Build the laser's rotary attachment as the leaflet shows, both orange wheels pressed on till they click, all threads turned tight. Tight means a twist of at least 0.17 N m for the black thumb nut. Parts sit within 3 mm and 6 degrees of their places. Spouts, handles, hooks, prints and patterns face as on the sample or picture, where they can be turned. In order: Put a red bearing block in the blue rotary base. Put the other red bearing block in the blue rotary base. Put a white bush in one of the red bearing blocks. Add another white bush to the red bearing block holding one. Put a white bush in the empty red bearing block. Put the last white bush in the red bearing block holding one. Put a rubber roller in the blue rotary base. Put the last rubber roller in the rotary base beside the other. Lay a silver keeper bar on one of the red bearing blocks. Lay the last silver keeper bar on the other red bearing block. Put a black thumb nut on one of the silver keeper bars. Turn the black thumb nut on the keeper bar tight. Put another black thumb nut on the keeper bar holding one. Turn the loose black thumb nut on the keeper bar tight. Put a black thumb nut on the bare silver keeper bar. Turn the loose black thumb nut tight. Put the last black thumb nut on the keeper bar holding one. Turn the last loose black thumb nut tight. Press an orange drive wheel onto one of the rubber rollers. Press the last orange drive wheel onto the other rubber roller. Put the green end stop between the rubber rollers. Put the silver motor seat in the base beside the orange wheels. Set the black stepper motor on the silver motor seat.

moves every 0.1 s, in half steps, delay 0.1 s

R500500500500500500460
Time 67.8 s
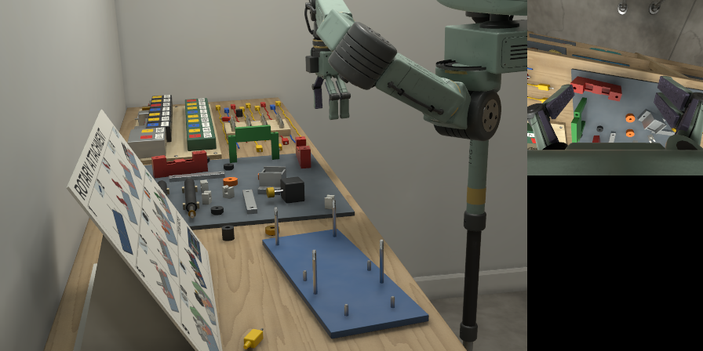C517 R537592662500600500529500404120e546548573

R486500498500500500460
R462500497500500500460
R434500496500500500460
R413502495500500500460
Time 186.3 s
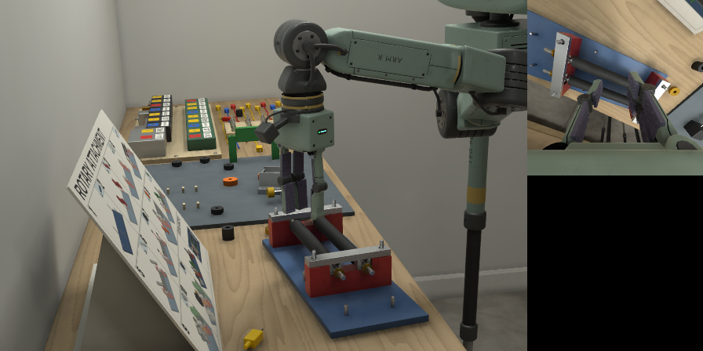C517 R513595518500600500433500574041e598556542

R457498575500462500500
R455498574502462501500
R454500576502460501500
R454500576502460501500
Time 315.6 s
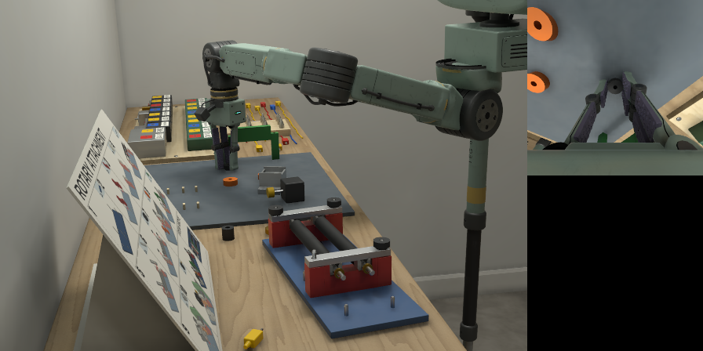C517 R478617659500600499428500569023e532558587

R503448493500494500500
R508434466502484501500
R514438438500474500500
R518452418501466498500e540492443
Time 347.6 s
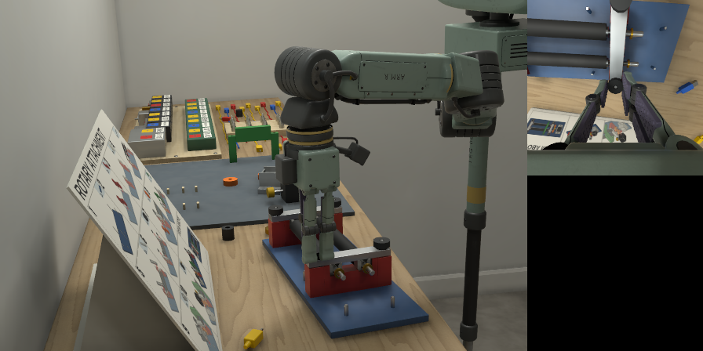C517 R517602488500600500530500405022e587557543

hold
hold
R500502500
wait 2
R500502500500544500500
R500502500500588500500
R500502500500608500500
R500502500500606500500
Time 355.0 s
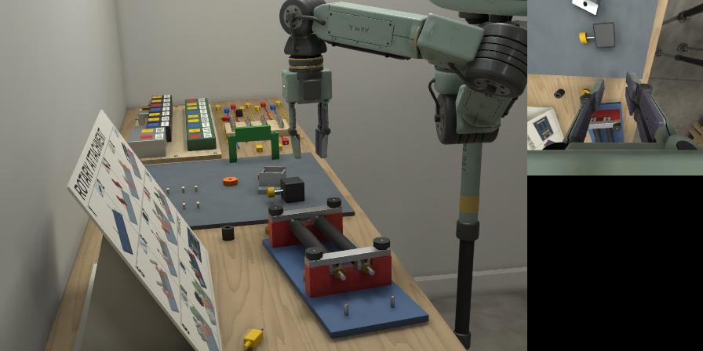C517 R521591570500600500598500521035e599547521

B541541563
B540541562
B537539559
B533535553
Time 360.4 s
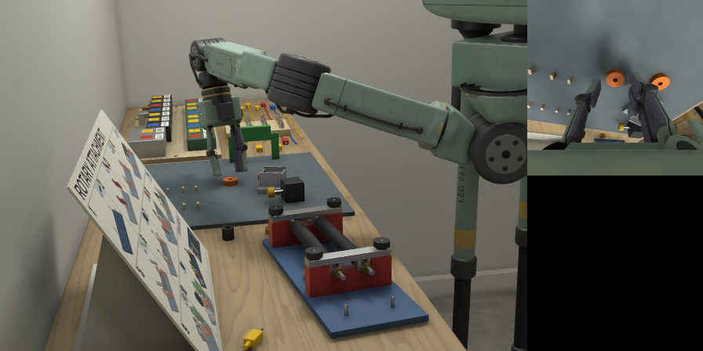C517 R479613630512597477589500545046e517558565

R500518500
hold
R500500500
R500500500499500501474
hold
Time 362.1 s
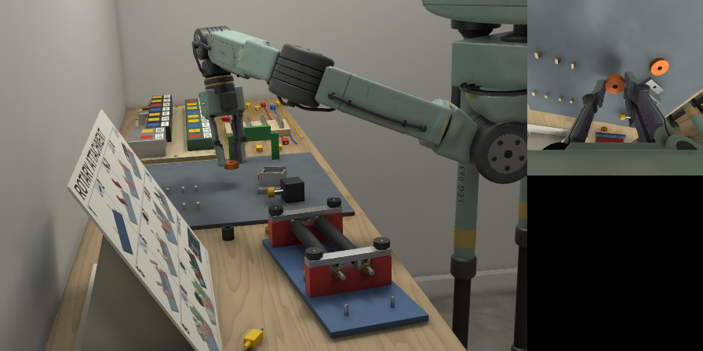C517 R483601622508598481590501544029e519549550

R537474398514504503500
R540484396515504505500e531506358
R540490396515504505500e535522363
R539492394515504505500e547522368
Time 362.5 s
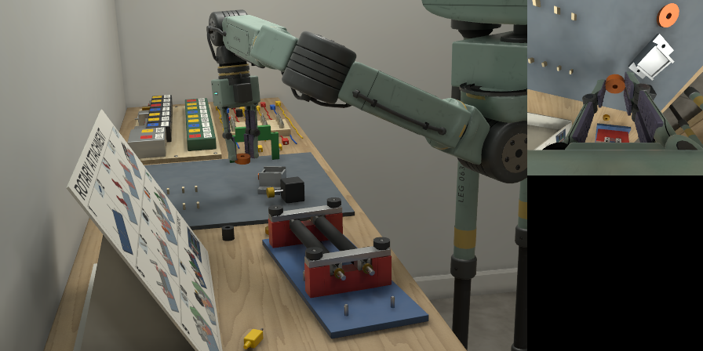C517 R491596601503600492591501541029e526548521

R539490397514504503500
R540490396514502503500
R540492396514502503500
R540492393515504505500
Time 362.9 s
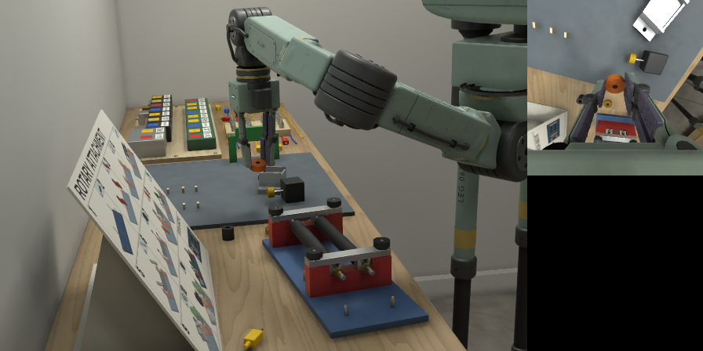C517 R499594579499600502592500539029e541552495

R539492394515504505500e598532400
R540492396515504505500
R540492396514504503500
R540490393514504503500
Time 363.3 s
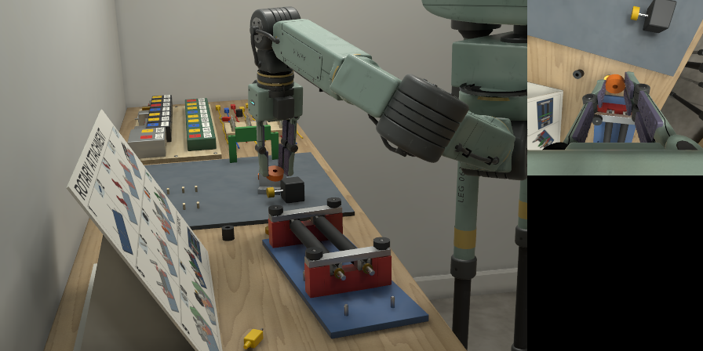C517 R507592557494599514593501537029e562561476

R539490394514504503500e609548441
R540492396515504505500e617544450
R539492397515504505500e621532463
R539490397515504505500e614532474
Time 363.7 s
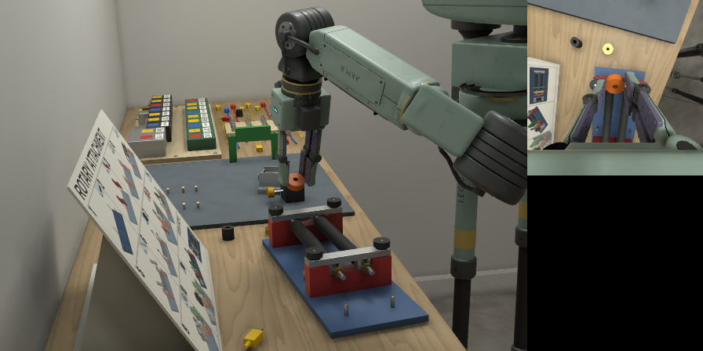C517 R515590536491596525594500534029e585570465

R539490394515504505500e614520486
R542490394515504505500e605518494
R540490393514504503500e598510500
R539492397514504503500e587500507
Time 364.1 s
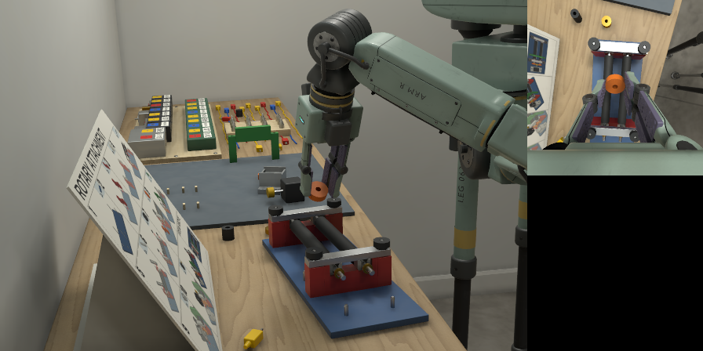C517 R524588514488592536595501531029e608575463

R539492397514504503500e580494511
R539490397515504505500e571480516
R540490396515504505500e564466520
R540490396515502505500e550464519
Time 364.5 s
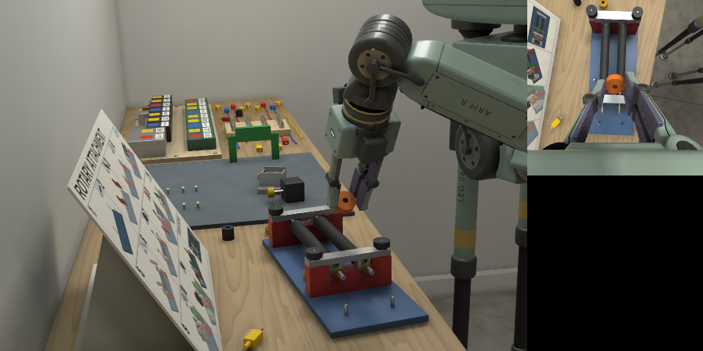C517 R532586492486587547596500529029e624571467

R539490400514502503500e532460517
R537490401514504503500e518464514
R529492422511504503500e505470509
R520496444507502502500e497474506
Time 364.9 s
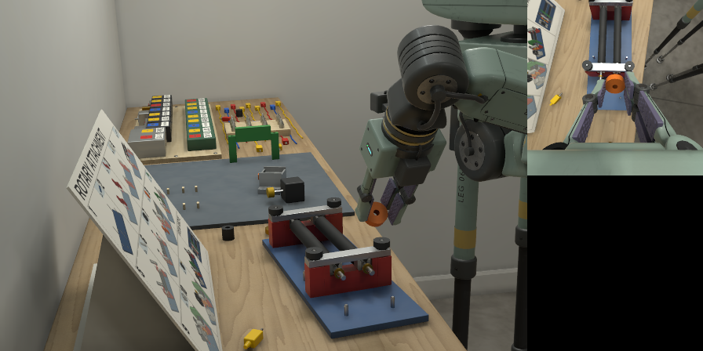C517 R540584471484581557596500526029e628565469

R508498473e500482506
hold
hold
hold
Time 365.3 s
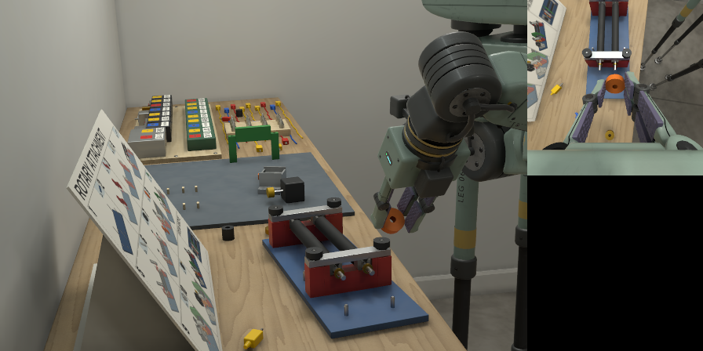C517 R542583466484580558597500526029e628562470

hold
hold
R500504500503500500500
R500516503510500502500
R500536506521500505500e506538492
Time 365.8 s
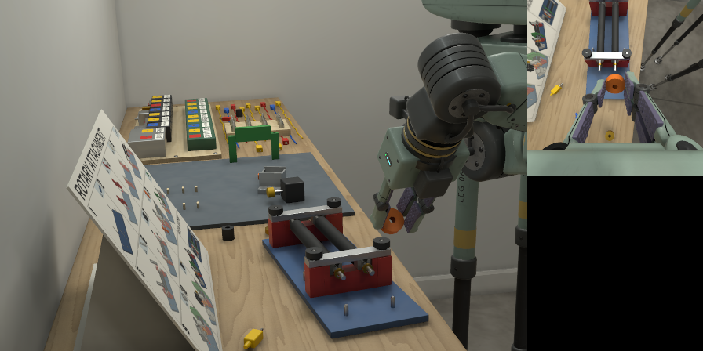C517 R542585466484578560597500526029e628564469

R498556513535502509500e509562489
R496572520546502512500e508582488
R495580527553500514500e506596489
R492576529553500514500e509600495
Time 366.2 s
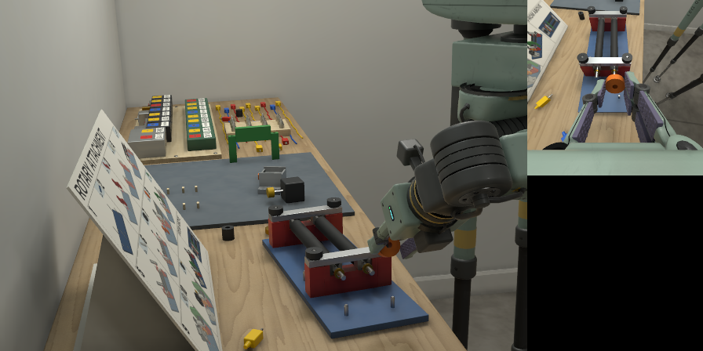C517 R541598470479555581597500525029e630580467

R492566529549498512500e506592500
R492552527541498512500e503576503
R494534517527498508500
R497516508
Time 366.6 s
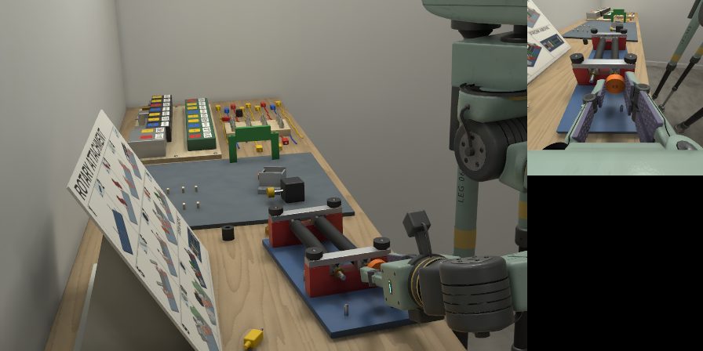C517 R539610476475527593597500526029e631596468

R500504503503500500500
hold
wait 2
R499502501
R498504504497500500500
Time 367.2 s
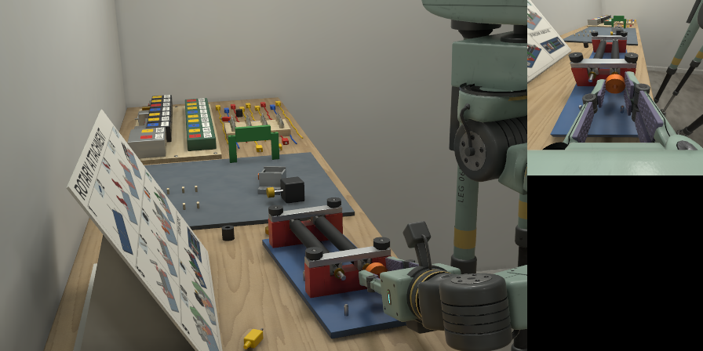C517 R539610476475526593597500526029e631597468

R497506508
R498504510
R498502510
R498500510
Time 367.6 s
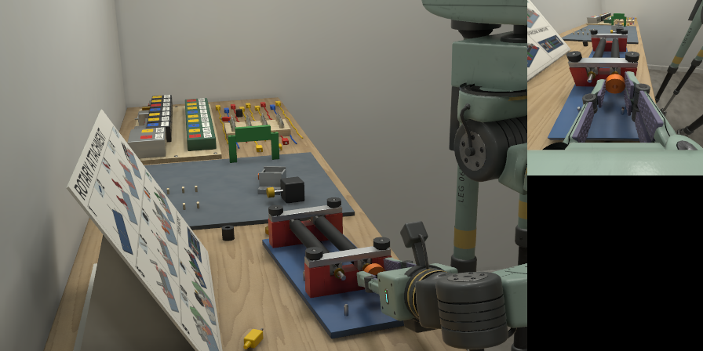C517 R539611478475527593597500526029e631597468

R497500511
R497500511
R497500511
R498500510
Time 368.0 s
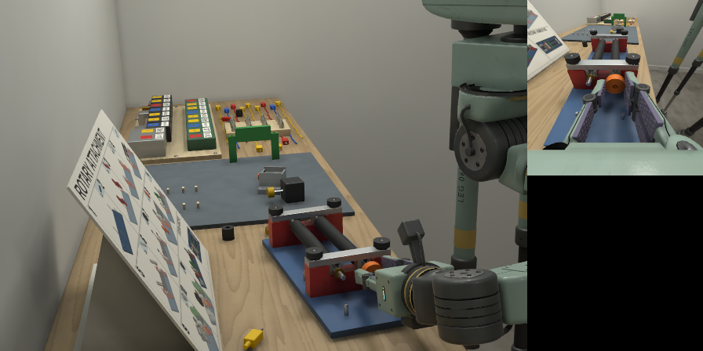C517 R538611480475527593597500526029e632598468

R498500510
R498500510
R497500511
R497500511
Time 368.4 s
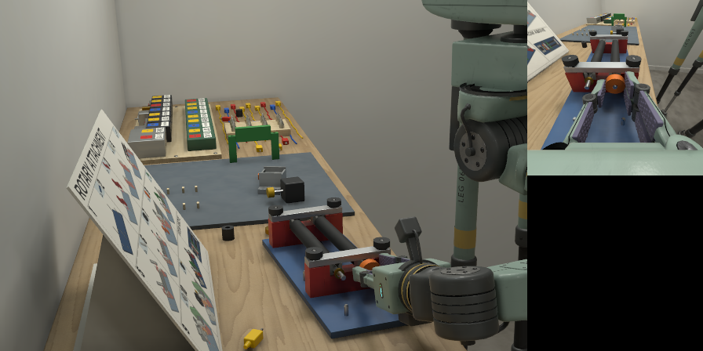C517 R538611482475527593597500526029e632598469

R497500511
hold
hold
R499500501
hold
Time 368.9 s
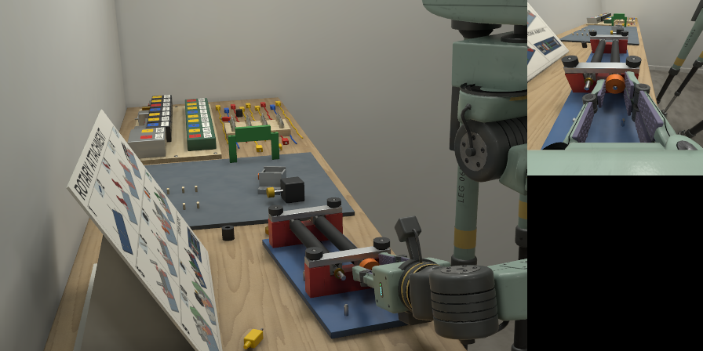C517 R538611482475527593597500526029e632598468

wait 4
R500500503
hold
R500500500
R500500497
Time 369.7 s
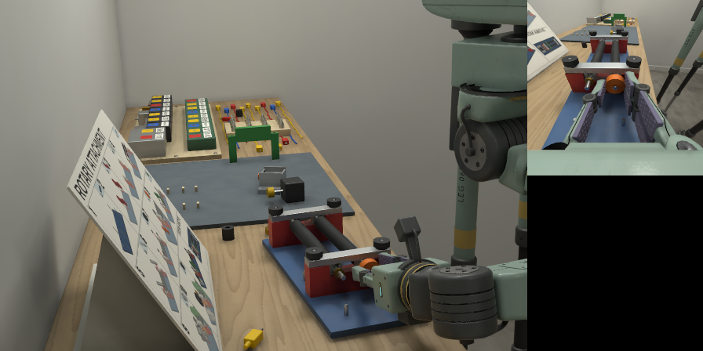C517 R538611482475527593597500526029e632598469

hold
R502500496
hold
R502500496
